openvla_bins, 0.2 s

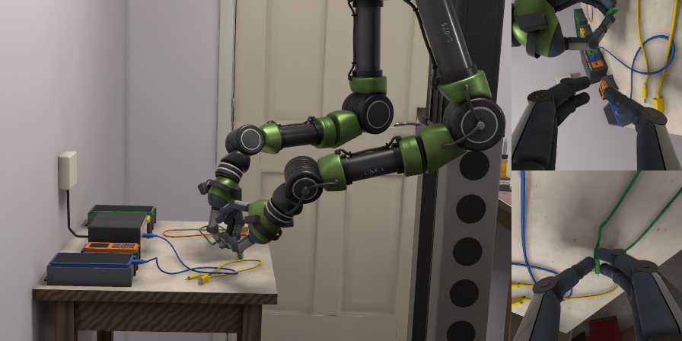R -71 164 1835, 0 98 22, 63 -17 75, 2, tips 0 -10 144, 12 9 146, -12 9 147. L -64 122 1686, -70 16 69, -1 97 -23, 17, tips 0 17 145, 12 -17 147, -12 -16 147. Base. Camera 1347, 3 -98 -17

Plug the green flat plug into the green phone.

128 123 127 128 119 126 0 128 128 128 128 128 128 128 128 128 128 128 128 128 128 128 34 128 128 128 128 128 128 128 128 128 128 128 128
